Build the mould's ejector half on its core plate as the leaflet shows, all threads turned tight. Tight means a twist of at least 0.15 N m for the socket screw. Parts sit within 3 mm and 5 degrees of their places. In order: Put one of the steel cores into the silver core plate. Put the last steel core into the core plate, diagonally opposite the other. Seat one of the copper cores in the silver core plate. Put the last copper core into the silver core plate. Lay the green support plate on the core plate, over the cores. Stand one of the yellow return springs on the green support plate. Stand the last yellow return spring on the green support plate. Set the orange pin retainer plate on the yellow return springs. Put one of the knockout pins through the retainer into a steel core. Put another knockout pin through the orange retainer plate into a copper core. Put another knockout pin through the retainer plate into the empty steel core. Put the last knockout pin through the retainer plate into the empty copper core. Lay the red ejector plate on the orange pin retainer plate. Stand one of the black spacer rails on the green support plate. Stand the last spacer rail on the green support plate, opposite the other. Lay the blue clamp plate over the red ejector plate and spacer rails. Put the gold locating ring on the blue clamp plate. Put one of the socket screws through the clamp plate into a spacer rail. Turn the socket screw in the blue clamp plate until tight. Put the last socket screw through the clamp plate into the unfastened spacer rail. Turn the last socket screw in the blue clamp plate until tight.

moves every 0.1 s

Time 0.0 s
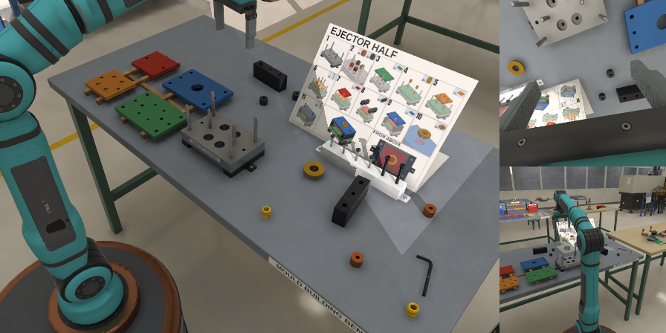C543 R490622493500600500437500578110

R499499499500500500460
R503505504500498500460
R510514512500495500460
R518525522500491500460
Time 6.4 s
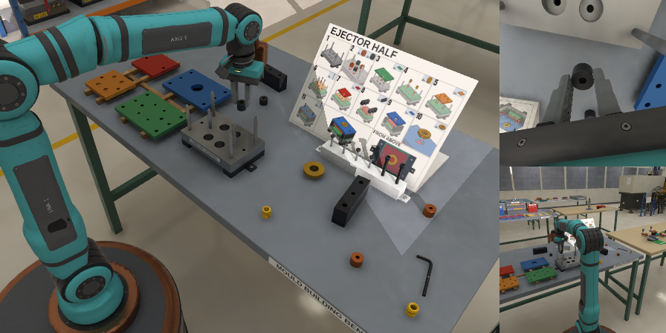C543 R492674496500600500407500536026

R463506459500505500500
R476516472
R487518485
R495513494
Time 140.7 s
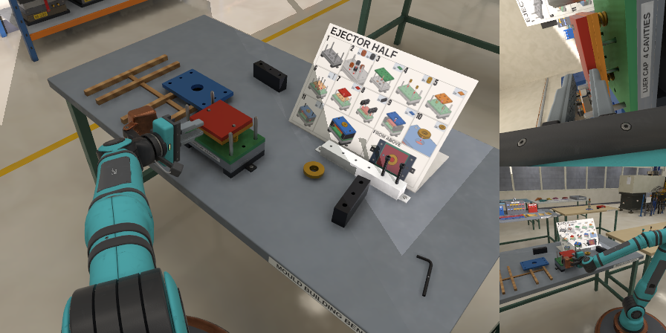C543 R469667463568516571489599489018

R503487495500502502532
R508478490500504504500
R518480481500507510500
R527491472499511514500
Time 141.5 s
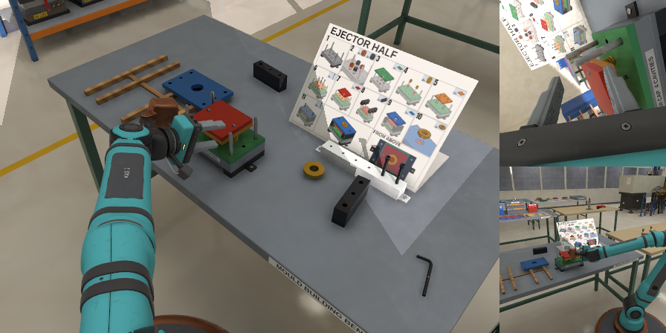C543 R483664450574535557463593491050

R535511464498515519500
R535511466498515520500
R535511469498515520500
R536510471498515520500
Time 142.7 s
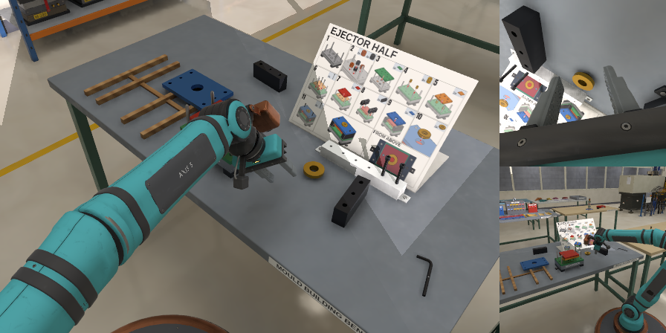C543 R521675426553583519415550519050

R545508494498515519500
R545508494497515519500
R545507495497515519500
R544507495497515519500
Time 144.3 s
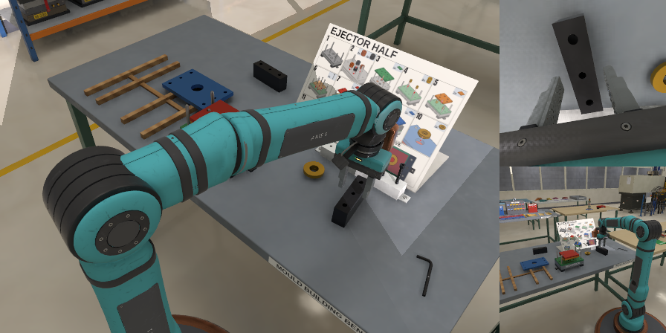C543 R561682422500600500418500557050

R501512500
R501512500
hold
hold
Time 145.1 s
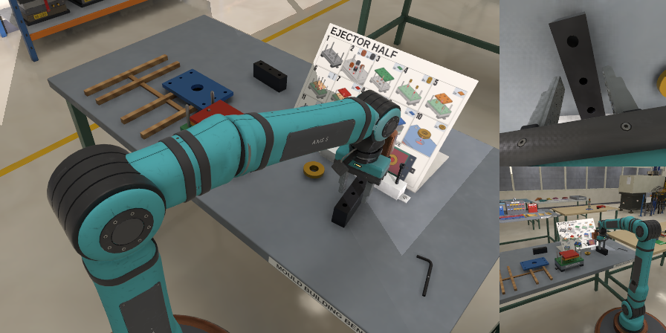C543 R561686422500600500418500557037

R499499499500500500463
hold
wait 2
R498498500
R489493506
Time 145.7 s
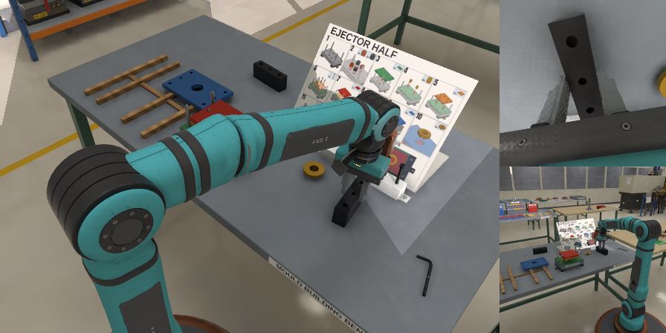C543 R561686422500600500418500557034

R478485512500501500500
R465476520501502500500
R456468526501503500500
R450464529500504500500
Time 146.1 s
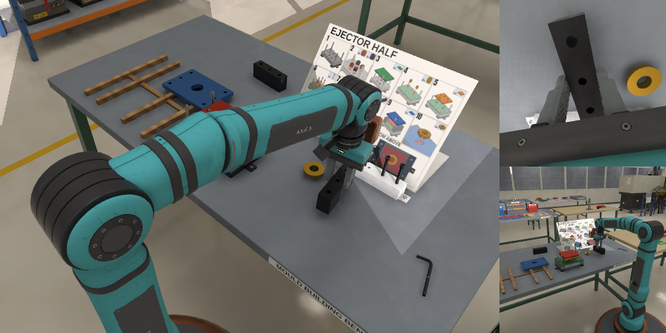C543 R550680429500600500419500559034

R448463531500504500500
R447462531500504500500
R447463531501504500500
R447463530
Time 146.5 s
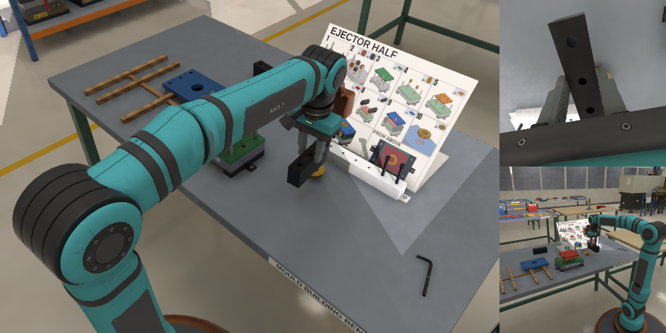C543 R533668439500600500422501563034

R447464530500503500500
R447463530500504500500
R447464531500504501500
R447464531500504501500
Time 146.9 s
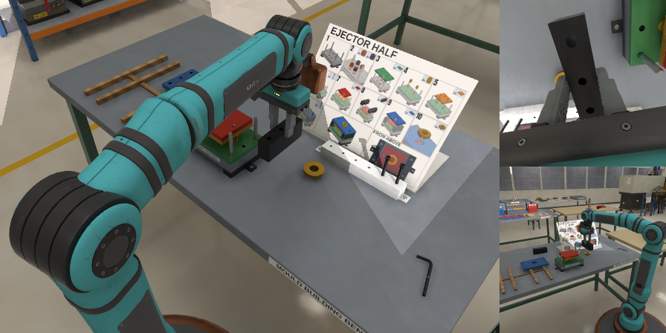C543 R516657449500600500425501566034

R447465531501504501500
R448469530501504500500
R451476528
R464492521500502500500
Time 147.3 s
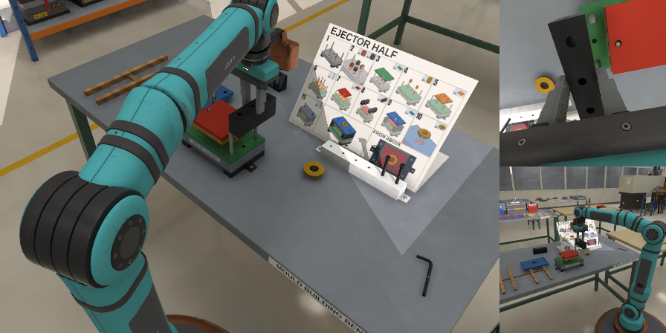C543 R500649459501600500427500569034

R478506512
R490510505
hold
R499501499
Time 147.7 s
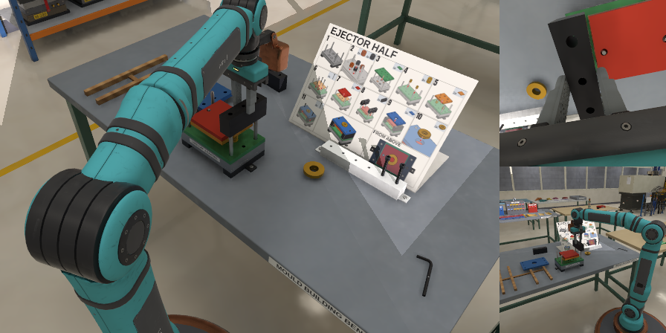C543 R496652461500600500428500569034

hold
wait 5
R500496498
hold
hold
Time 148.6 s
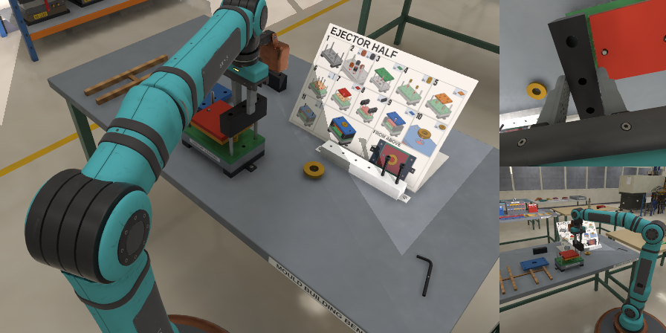C543 R496652461500600500428500569034

hold
R499498499
R499500499500501500500
R499504499
R499509498
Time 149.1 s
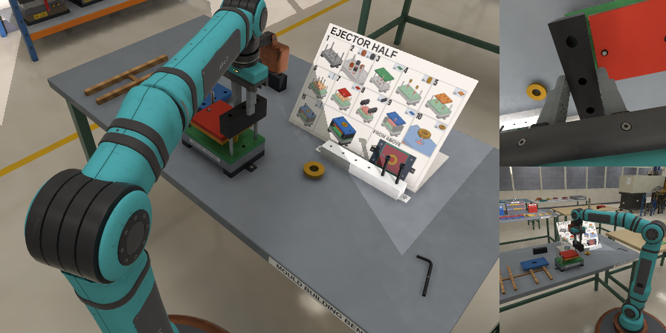C543 R496653461500600500428500570034

R499516498
R499522498
R500526499
R500527499
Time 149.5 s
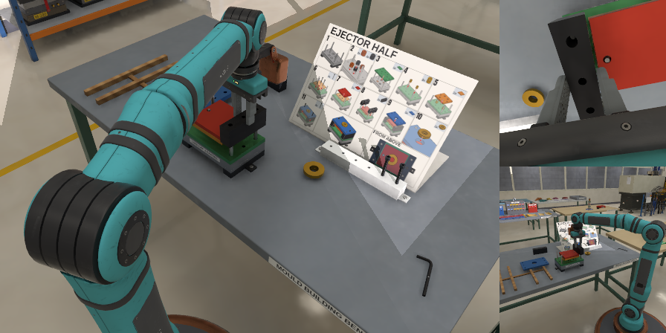C543 R496661461500600500428500570034

R500526498
R499522498
R499514498
hold
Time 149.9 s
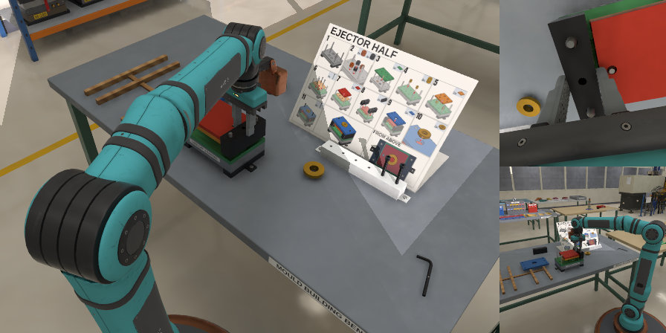C543 R496669461500600500428500570034

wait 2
R500497499
hold
R500499499500500500510
R500499499500500500508
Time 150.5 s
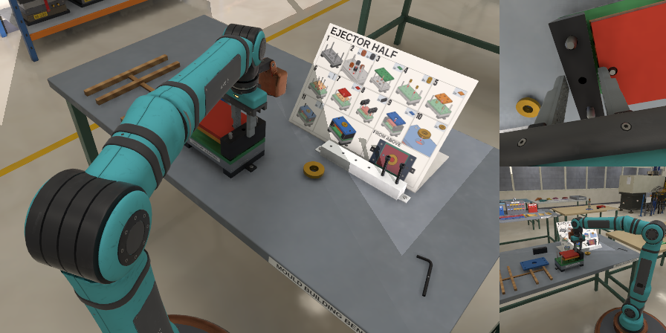C543 R496669461500600499428501570043

hold
hold
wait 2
R500484499
R500470501500499500500
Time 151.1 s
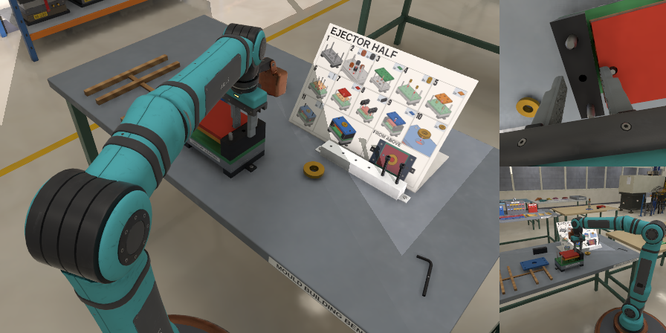C543 R496669461500600499428501570042

R502464513500494500500
R505471528500487500500
R509487543500481500500
R511501553500477500500
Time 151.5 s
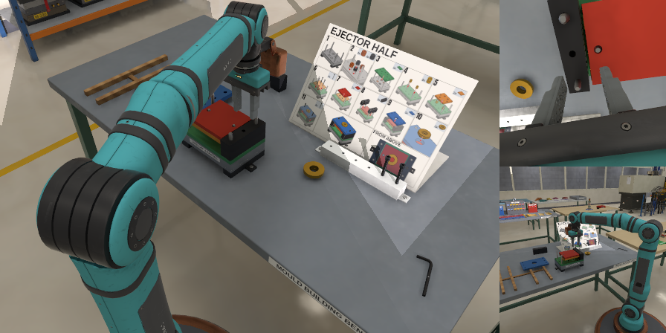C543 R497659468500600500421501561042

R512510557500476500500
R512514559500475500500
R512515559500475500500
R512514559501474500500
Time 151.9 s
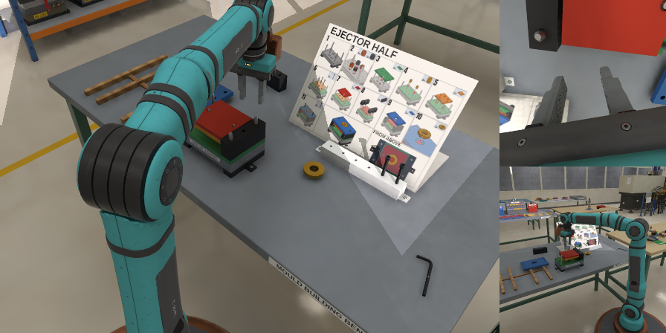C543 R501662485500600499409501540042

R512514559501474500500
R512514559501474500500
R512515559500475500500
R512515559500475500500
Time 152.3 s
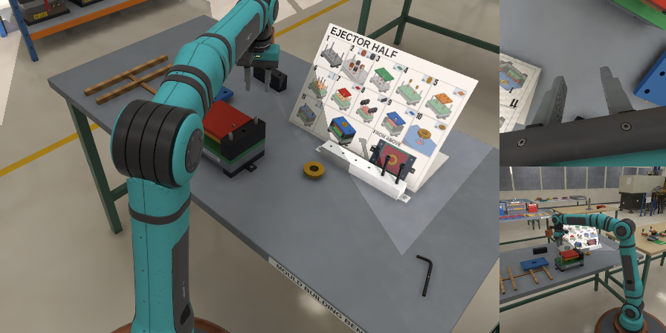C543 R505668508501600499400501508042

R512514559501475500500
R512514559501475500500
R512514559501475500500
R512514559500474500500
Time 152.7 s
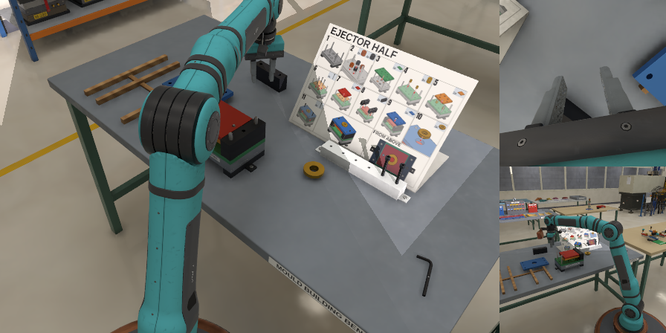C543 R509673528501600500402501480042

R512514559500474501500
R512514559500475501500
R512514557501476500500
R511513554501477500500
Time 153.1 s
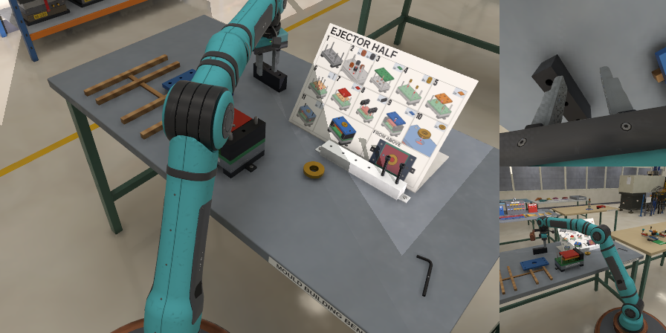C543 R514678547500600499412500452042

R509511545501480500500
R507508535501484500500
R505505521
R502501510
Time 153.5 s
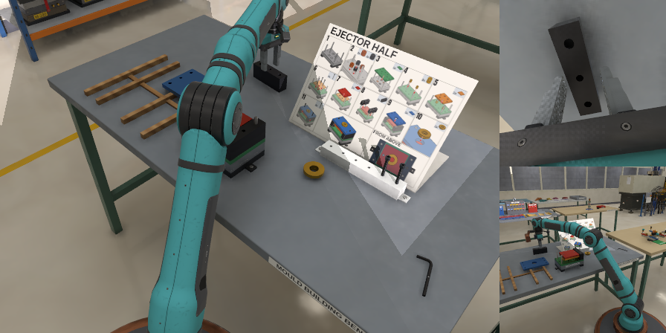C543 R516682560500600500423500436042

R501499503500498500500
hold
R500499499500500500500
hold
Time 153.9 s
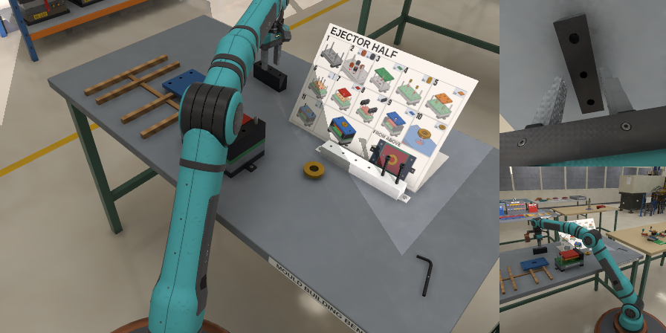C543 R517682562500600500424500435042

R499501498500500500508
R499505499500500500500
R499510499
R499511499
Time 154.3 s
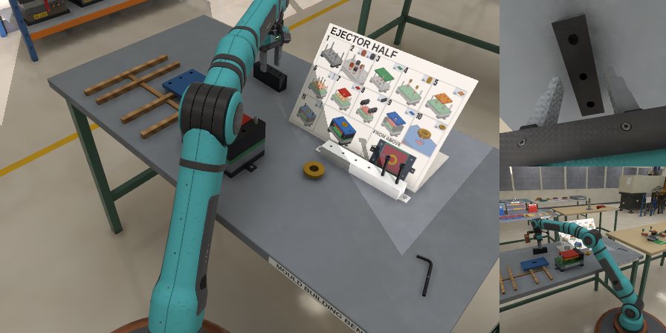C543 R516684562500600500424500435050

R499509499
hold
hold
hold
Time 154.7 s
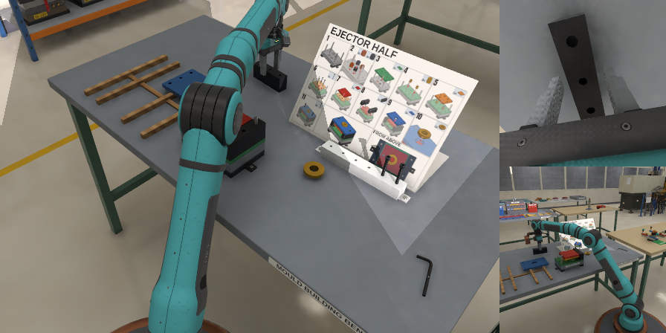C543 R516686562500600500424500435050

hold
R500498499500500500460
R500498499500500500460
R500498499500500500460
R500499499500500500490
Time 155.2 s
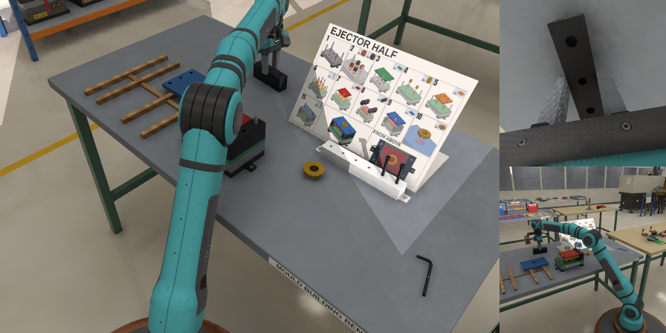C543 R516686562500600500424500435034

R500499499500500500490
R500499499500500500490
R499497498500501500500
R499486498500505500500
R498473496500510500500
R494459491501516500500
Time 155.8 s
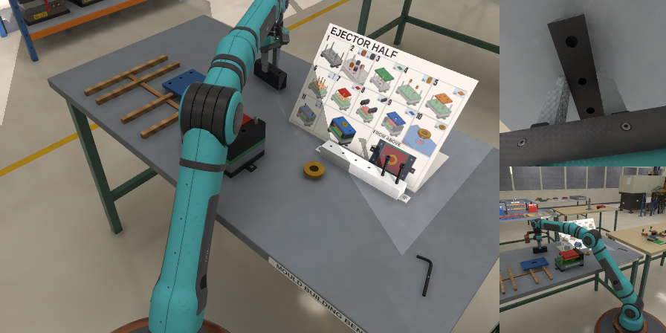C543 R516683561500600499420499440034

R490450484501521500500
R483452475501524500500
R478456468500525500500
R472464460500525500500
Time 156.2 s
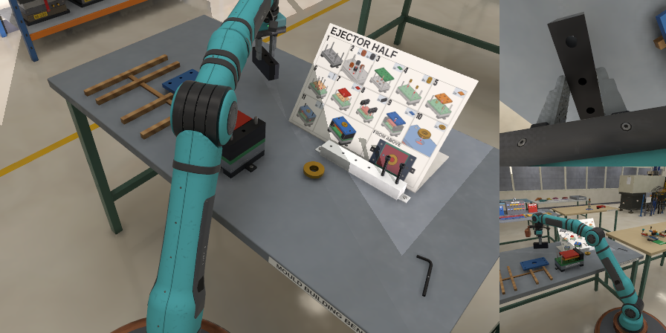C543 R511669554500600500407500464034

R469469455500524500500
R466471451500524499500
R465472450500524500500
R465473450500525500500
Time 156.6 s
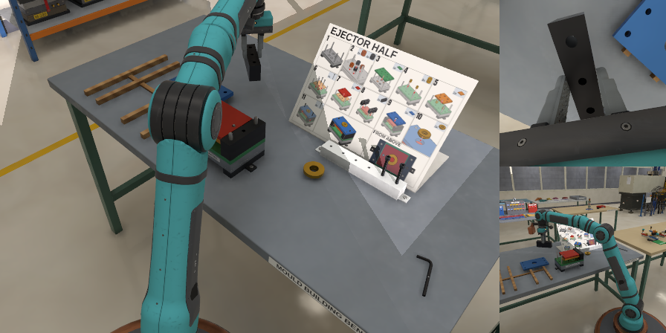C543 R500660538500600500400500491034

R466473450500525500500
R466473450500525500500
R465473450500525500500
R465473450500525500500
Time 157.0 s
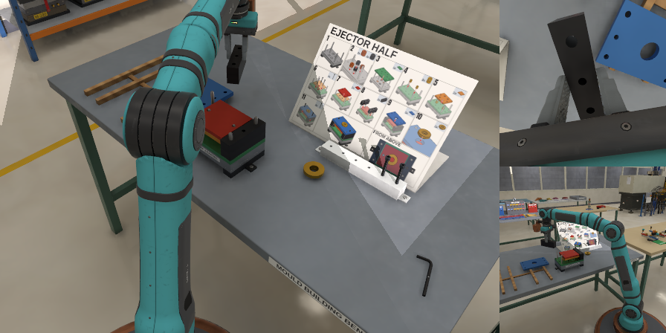C543 R490654525500600500401500516034

R465473450500524500500
R465473450500524500500
R466474449500524500500
R466475450500525500500
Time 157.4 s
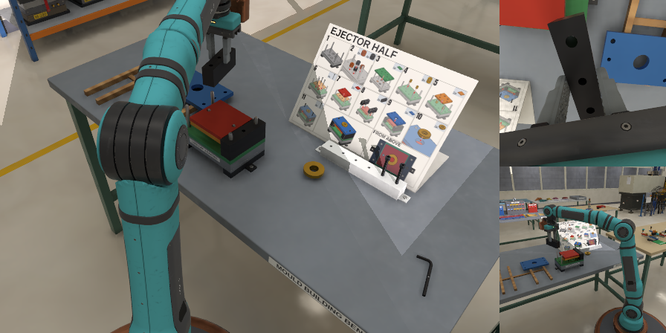C543 R479646508500600500410500543034

R466479451500525500500
R469495455500523500500
R473513460500519500500
R482525472500513500500
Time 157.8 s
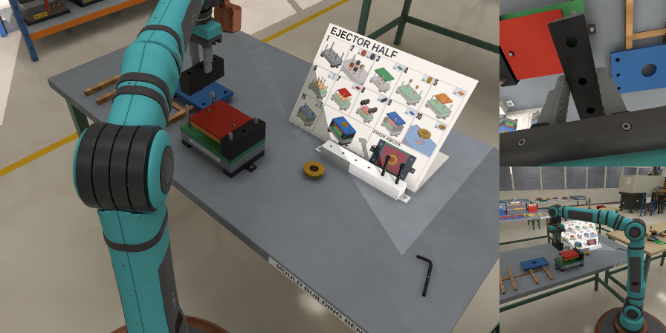C543 R468645492500600500425500567034

R489528484
R496519493
hold
hold
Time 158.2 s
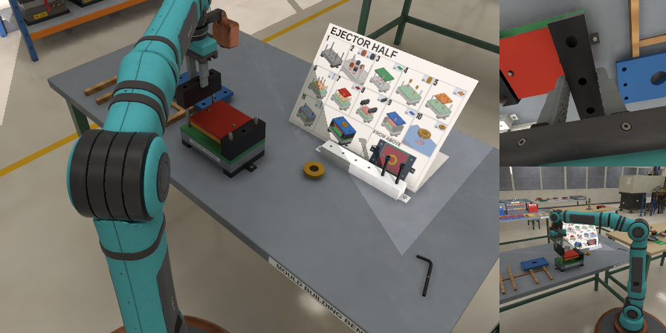C543 R466652490500600500428500569034

hold
R499497499
hold
hold
R500501499
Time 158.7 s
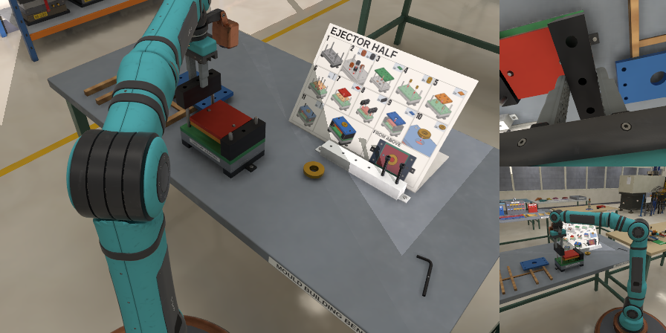C543 R466652490500600500428500569034

R500506499500501500500
R500514499
R499521498
R499527498500500500500
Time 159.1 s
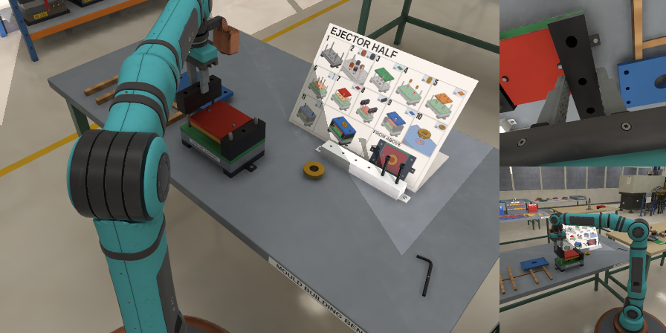C543 R466658490500600500429500570034

R499529498
R500528498
R500525499
R500516499
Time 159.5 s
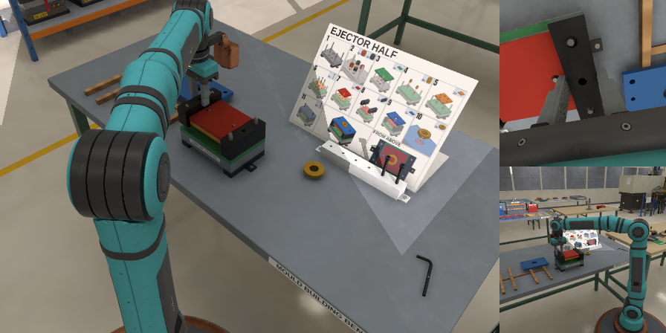C543 R466668490500600500428500570034

hold
hold
hold
hold
R500499499500500500510
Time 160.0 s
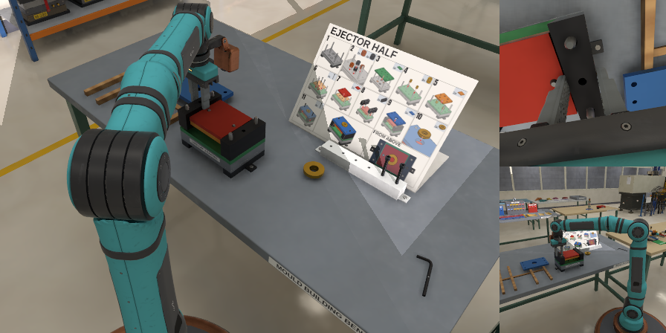C543 R466669490500600500428500570034

R500499498500500500508
hold
R500499498
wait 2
R500485499500500500540
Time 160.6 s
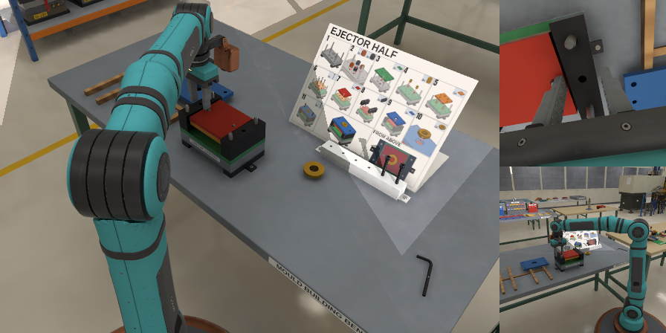C543 R466669490500600500428500570042

R499472499500499499540
R498465502500496495540
R496470506500492491521
R495483510500488487500
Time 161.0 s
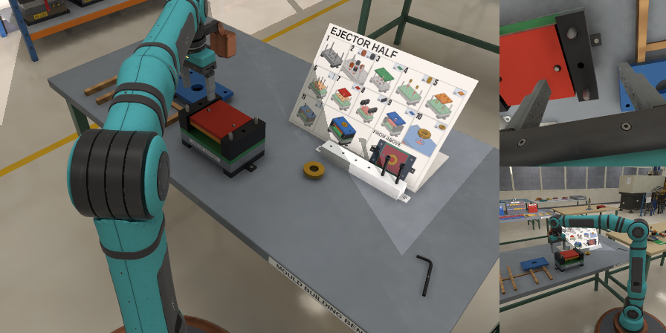C543 R465660491506600500425504566084

R494496513500486484500
R494506514500484483500
R493510515500484482500
R493511515501483482500
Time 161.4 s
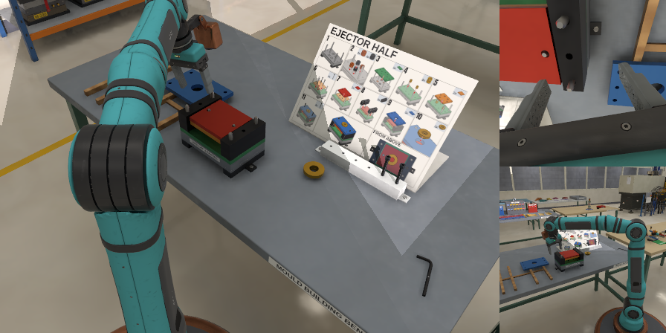C543 R463662496525597502417520552084

R493510514501483482500
R493510514501483482500
R493509515500484482500
R492510516500484482500
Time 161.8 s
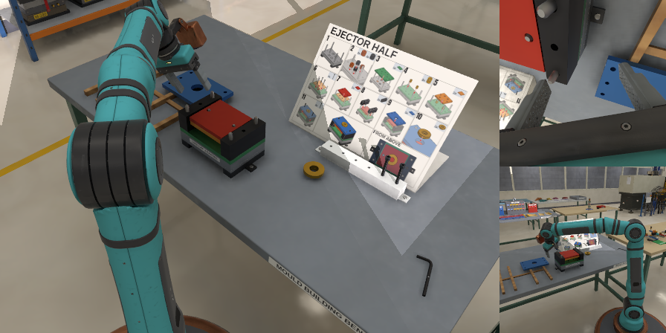C543 R461665502543590509414537536084

R492510516501484482500
R492510516501483483500
R492509515501483483500
R492509516500483482500
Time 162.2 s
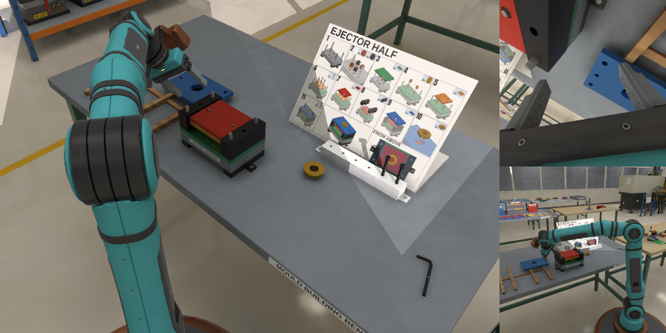C543 R459669507557580519418554520084

R491508516500483482500
R491509516501483482500
R491508516501484482500
R490509516501484483500
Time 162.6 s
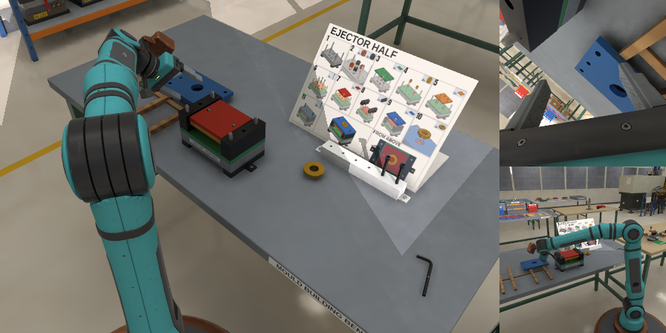C543 R456672513568567531428570506084

R490509517500484483500
R490509517500483482500
R490508517501483482500
R490508516501483482500
